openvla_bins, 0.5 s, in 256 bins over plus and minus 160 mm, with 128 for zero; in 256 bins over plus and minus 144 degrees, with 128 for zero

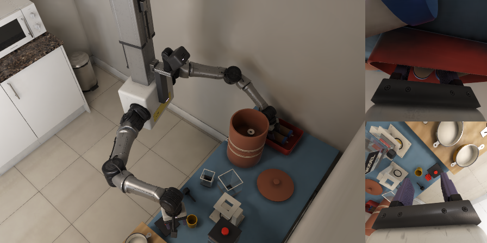R -29 427 1341, 8 72 69, -97 21 -11, 58. L 597 82 2058, 37 77 53, 64 -62 45, 59. Base. Camera 2432, -5 -62 -78

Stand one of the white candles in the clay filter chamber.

128 128 128 128 128 128 158 127 119 117 128 128 128 158 128 128 128
